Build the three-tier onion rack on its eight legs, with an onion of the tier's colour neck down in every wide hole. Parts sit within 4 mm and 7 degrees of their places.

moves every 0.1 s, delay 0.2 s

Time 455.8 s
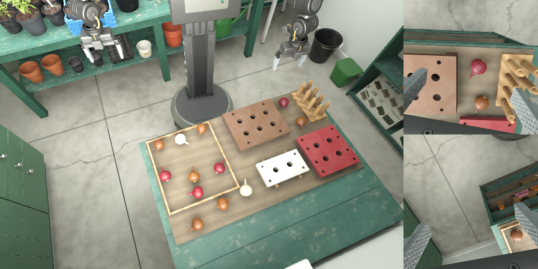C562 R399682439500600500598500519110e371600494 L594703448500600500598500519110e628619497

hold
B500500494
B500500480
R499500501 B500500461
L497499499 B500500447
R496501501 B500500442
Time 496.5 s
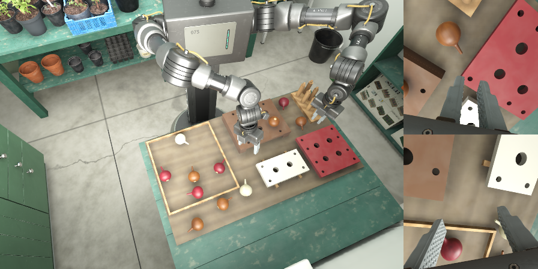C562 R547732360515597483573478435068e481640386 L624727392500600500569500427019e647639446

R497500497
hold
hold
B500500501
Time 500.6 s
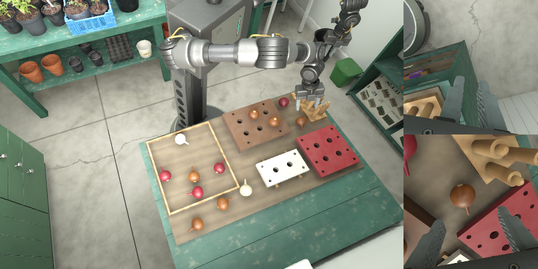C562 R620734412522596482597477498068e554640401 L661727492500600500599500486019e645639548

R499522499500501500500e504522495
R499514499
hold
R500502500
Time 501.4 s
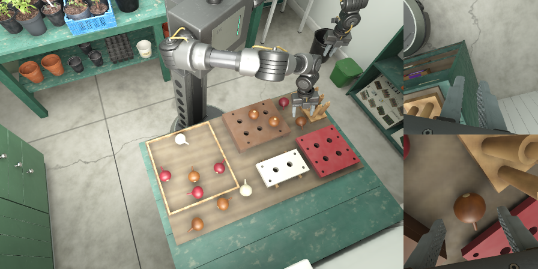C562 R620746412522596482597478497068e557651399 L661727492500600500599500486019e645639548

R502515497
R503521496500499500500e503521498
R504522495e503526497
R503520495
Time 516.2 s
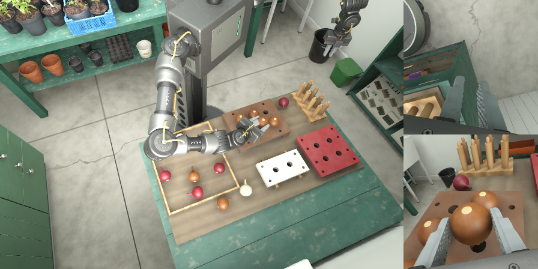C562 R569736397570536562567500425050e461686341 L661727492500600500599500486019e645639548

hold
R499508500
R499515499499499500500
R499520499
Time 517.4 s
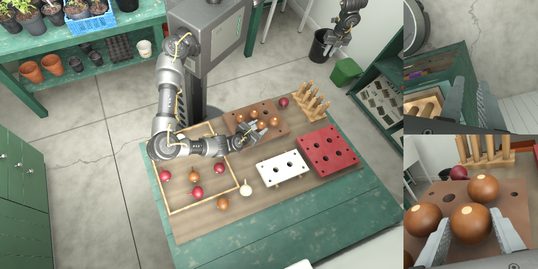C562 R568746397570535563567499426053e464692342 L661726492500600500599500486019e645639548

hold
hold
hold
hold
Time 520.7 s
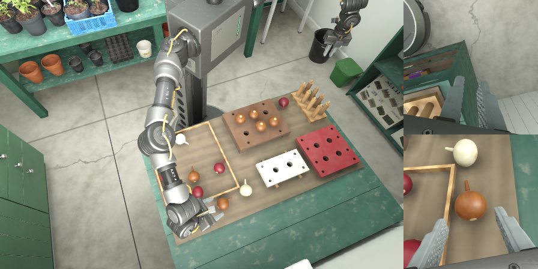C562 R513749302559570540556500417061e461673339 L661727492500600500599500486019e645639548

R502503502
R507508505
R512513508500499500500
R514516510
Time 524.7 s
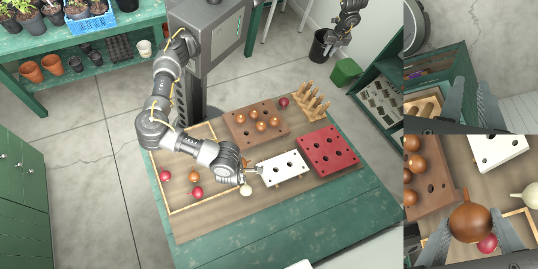C562 R537724341531582548520543412050e461658340 L661726492500600500599500486019e645639548

R516500533505509515500
R516500534505509516500e528493501
R517499534505509516500e532490503
R517499534504509516500e531492503
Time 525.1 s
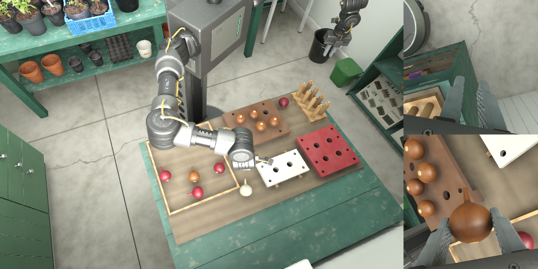C562 R544724354520584550499552414050e469656340 L661727492500600500599500486019e645639548

R516500534504509516500e533496504
R517500533503509516500e533494505
R516500533503510516500e534494507
R517499534503510516500e534496508
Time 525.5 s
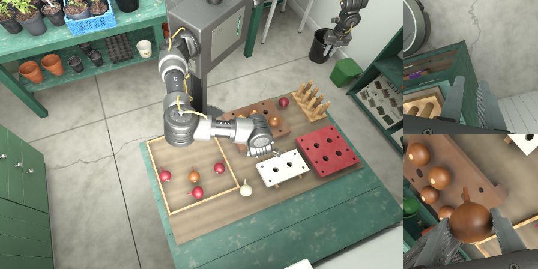C562 R551724368508584553477553419050e482653341 L661727492500600500599500486019e645639548

R517499534502509516500
R517499534502509516500
R516499534501509516500e536495513
R516499534501509516500e536494515
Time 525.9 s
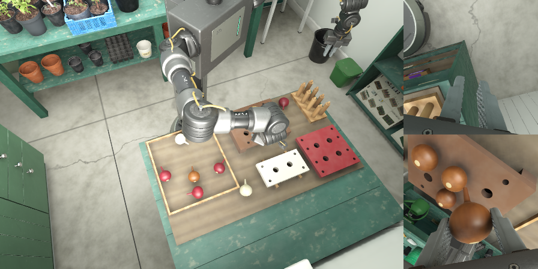C562 R557724381496583555456548424050e496652344 L661727492500600500599500486019e645639548

R516498533501509516500
R517499534500509516500
R517500534500508516500e538498521
R517502533500508516500e538497524
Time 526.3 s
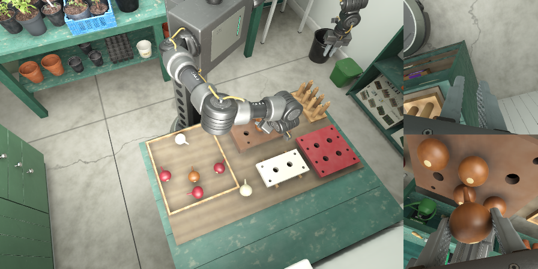C562 R563724393486581557439539431050e510651350 L661727492500600500599500486019e645639548

R516506532499508517500e537505523
R516514533498508517500e538515524
R516521533498508516500e538517528
R514527529498507514500e533516527
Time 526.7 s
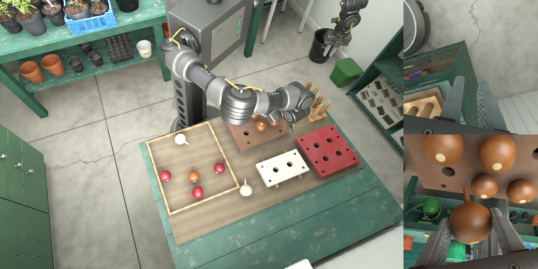C562 R570725408473576559423520439050e525651359 L661727492500600500599500486019e645639548

R512527524499506512500
R508521517499504508500
R505514510499502505500
R502507504
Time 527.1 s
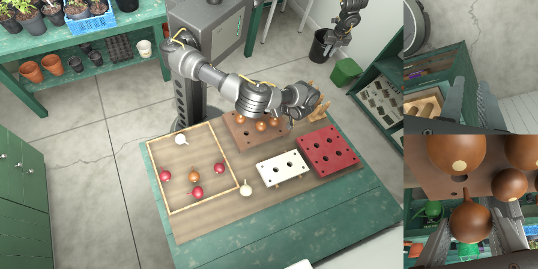C562 R576735419464571560416503446050e539658369 L661727492500600500599500486019e645639548

hold
hold
hold
R500506500500501500500
R500514499
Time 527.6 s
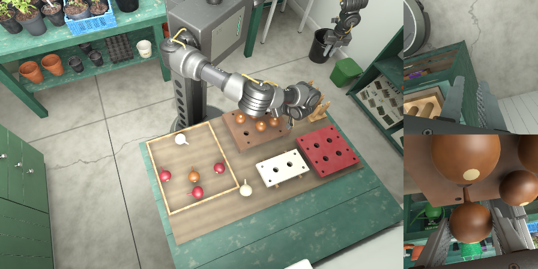C562 R577738421463571560415500447050e542661373 L661727492500600500599500486019e645639548

R500518499
R500518499
R499515499
R499510500500500500500
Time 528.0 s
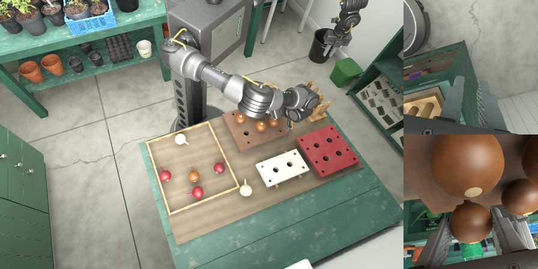C562 R577742420463571560415500448050e543664373 L661727492500600500599500486019e645639548

R500505500
R500502500500500500510
R500501500500500500507
hold
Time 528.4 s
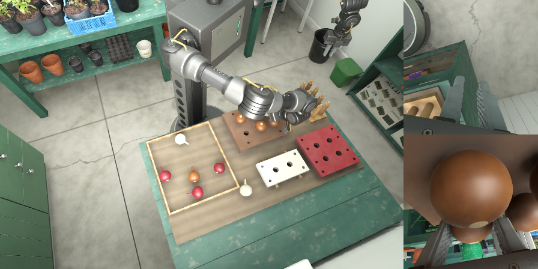C562 R577747420463571560415500448050e543667374 L661727492500600500599500486019e645639548

hold
hold
hold
R500495499
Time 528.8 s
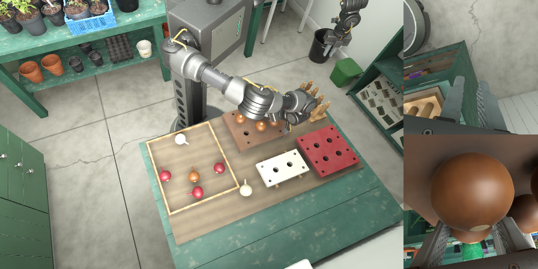C562 R577747420463571560415500448057e544667374 L661727492500600500599500486019e645639548

R501490498
R502480497
R502472495
R501466493
R498468490
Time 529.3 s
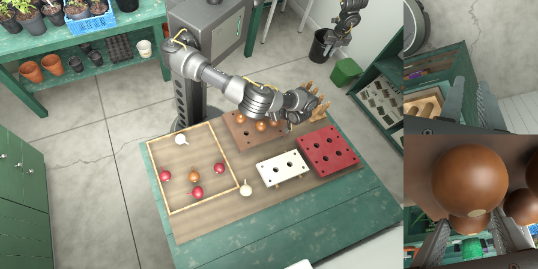C562 R577744420463571560415500448057e543665374 L661727492500600500599500486019e645639548

R491475485499501500500
R483485479497502500511
R474493473496503499500
R466498468495503498500
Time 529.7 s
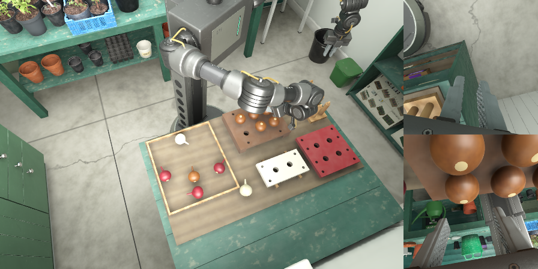C562 R576732416464571560414500448057e540656372 L661727492500600500599500486019e645639548

R461501464495504498500
R461501464495504499500
R461501463495504499500e456489474
R461500463494504499500e455488477
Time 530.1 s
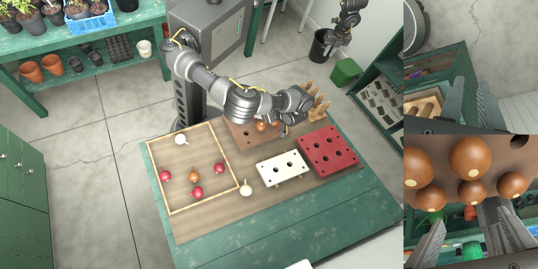C562 R564730404468576557412499452068e526653359 L661727492500600500599500486019e645639548

R460500463494504498500e454488480
R461501464494504498500e457486485
R461501463495504498500e458486488
R461501463495504499500e457489489
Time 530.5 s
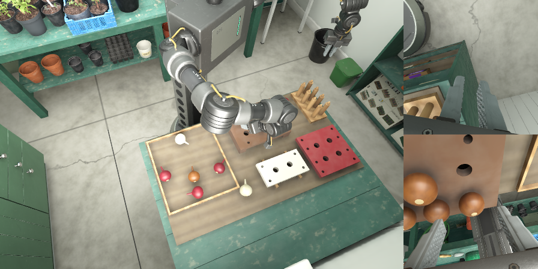C562 R549730389473580553409497458068e508649349 L661727492500600500599500486019e645639548

R461500463495504499500
R460500463494504498500
R461500464494504498500
R460501464495504498500
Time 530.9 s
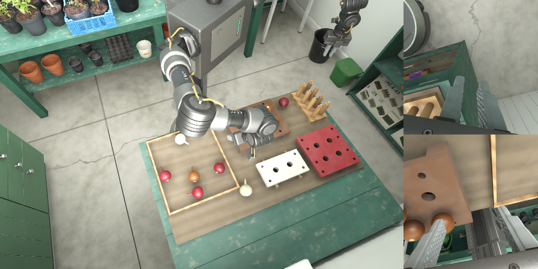C562 R534731374478585549407497463068e491645344 L661727492500600500599500486019e645639548

R461501464495504498500
R461501463495504498500e461497500
R461503463495505498500e463499501
R461507463495505498500e465504501
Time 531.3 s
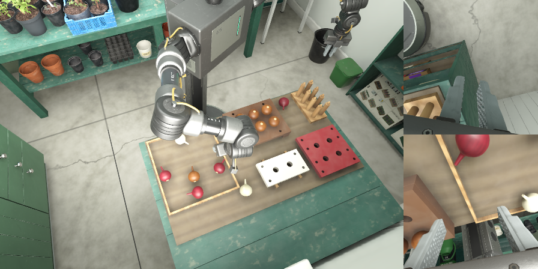C562 R518731360484588544405498469068e473645342 L661727492500600500599500486019e645639548

R461516463495504498500e468509501
R462524464495504498500e470513501
R467528468495504498500e475518500
R472529473496503499500e481520499
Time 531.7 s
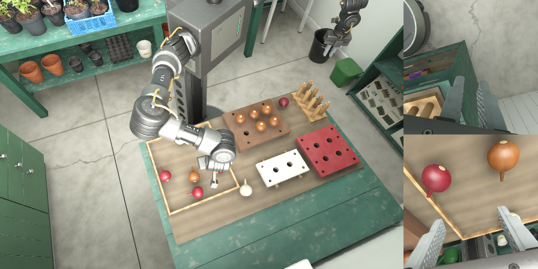C562 R502734345489591539403499475068e458646343 L661727492500600500599500486019e645639548

R480523481497502499500e490516499
R488515488
R495507495
hold
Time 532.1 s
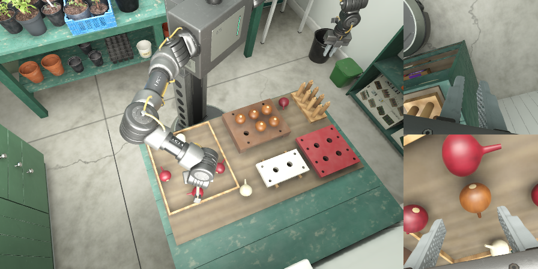C562 R491745334493593535402500480068e451653342 L661726492500600500599500486019e645639548

R500500500
hold
hold
R500507503499501500500
R499515506
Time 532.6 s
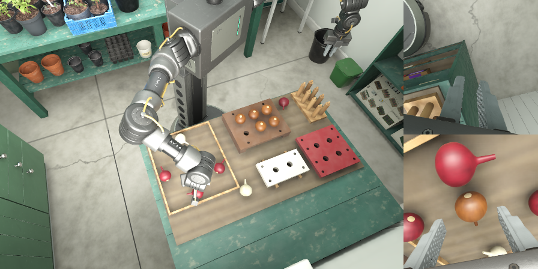C562 R490747333493594534402500480068e450654342 L661727492500600500599500486019e645639548

R498521509
R498522508e495515499
R498520507e496515499
R499516506
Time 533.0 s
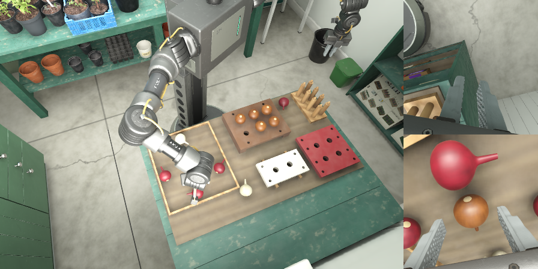C562 R489751335493594533402500481068e449656342 L661727492500600500599500486019e645639548

R499510504
R499506503
R500503501
hold
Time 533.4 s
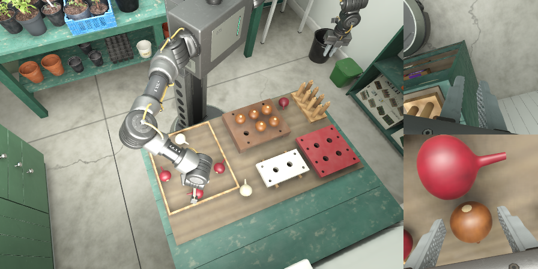C562 R489758337493594533402500481068e448661342 L661726492500600500599500486019e645639548

hold
R500500500500500500476
hold
hold
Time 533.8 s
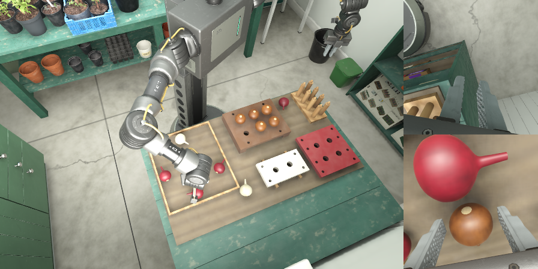C562 R489759337493594533402500481068e448661342 L661727492500600500599500486019e645639548

hold
R500499500
R500495500500500500493
R500489501500500500504
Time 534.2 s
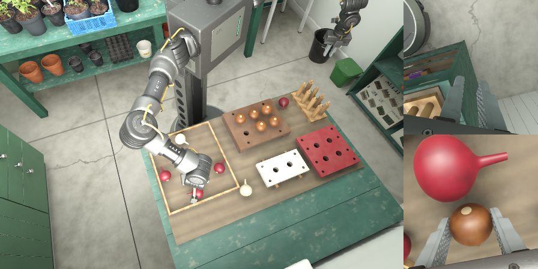C562 R489759337493594533402500481050e449661342 L661727492500600500599500486019e645639548

R502480502500499498500
R504471504501497496500
R509464508501494493500
R513462511501492490500
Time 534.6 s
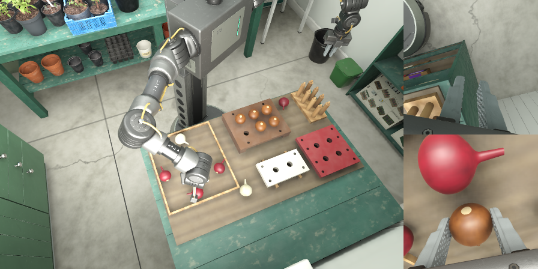C562 R489755338494594533402501481050e447660342 L661727492500600500599500486019e645639548

R517468514501489487500
R519476516501488485500
R521487517500487484500
R521494517499487484500
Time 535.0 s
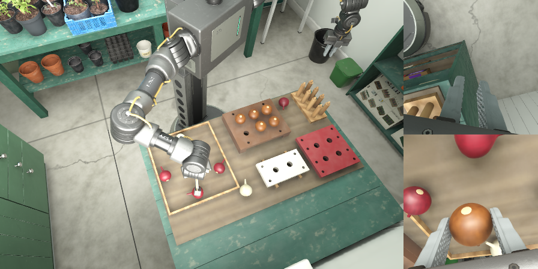C562 R494741341503594534405513470050e440656345 L661727492500600500599500486019e645639548

R521498516499487483500
R521499516499487483500
R521499517498488483500
R521499517497488483500
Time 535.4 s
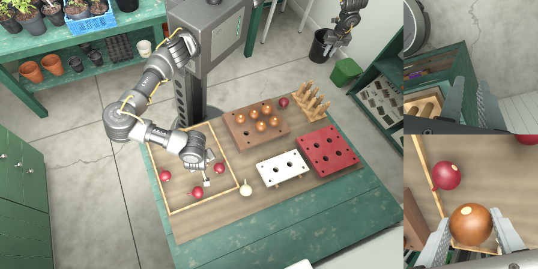C562 R502738348517592535417532454050e435658346 L661727492500600500599500486019e645639548

R520499517497488483500
R521498517496488483500
R520499517496488484500
R520498517495488483500
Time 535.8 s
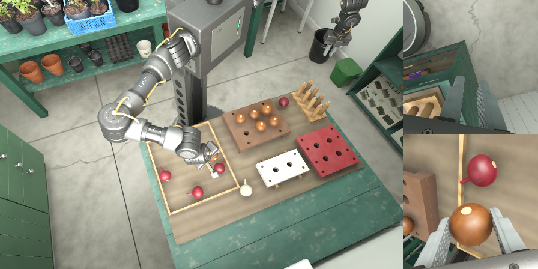C562 R510738355532588536436548440050e430661348 L661727492500600500599500486019e645639548

R521498516495489483500
R520498516494490483500
R520498517494489483500
R520498517493489483500
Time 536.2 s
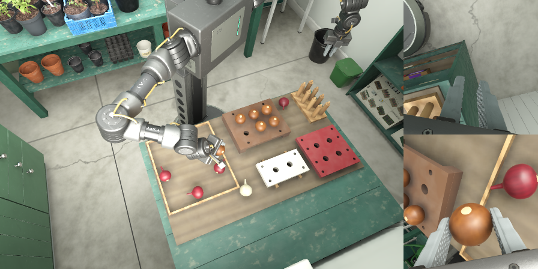C562 R518737361545582537458555428050e428664349 L661727492500600500599500486019e645639548

R520498517493490483500
R520498516492491483500
R520498516492491483500
R520498517491491483500
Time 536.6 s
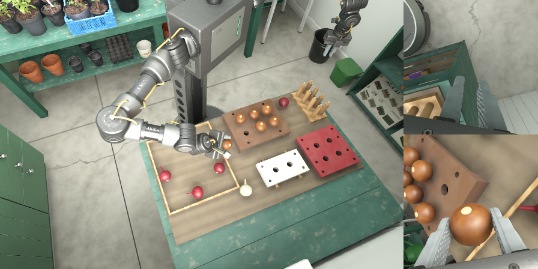C562 R527736368557573537482555418050e427667349 L661727492500600500599500486019e645639548

R520498517491491483500
R519497517491492483500
R519497516490493484500e508505496
R519498516490493484500e511504495
